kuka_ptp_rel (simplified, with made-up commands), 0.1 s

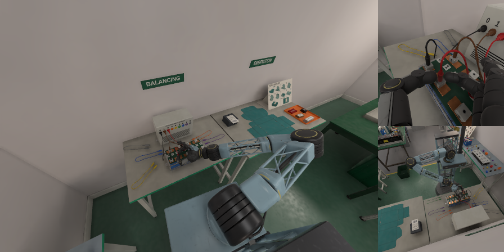R joints 80 85 58 142 4 -9 -25, 526 87 141, 49 75 -45, 85 -53 2, 14, tips 0 -20 156, 30 96 176, 0 17 158, -30 98 174. Torso joints 598. Camera 17 176 953, 67 -23 -71, -33 -94 0

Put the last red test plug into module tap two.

PTP_REL {A1 -1.02, A2 -3.48, A3 0.45, A4 0.99, A5 1.67, A6 -0.77, A7 1.23}
GRIP(16.0)
SET_thumb({thumb_x 0.0, thumb_y 0.5, thumb_z 1.2})
SET_index({index_x 0.0, index_y 7.6, index_z -3.4})
SET_middle({middle_x 0.0, middle_y 1.0, middle_z 1.1})
SET_ring({ring_x 0.0, ring_y 8.2, ring_z -3.9})
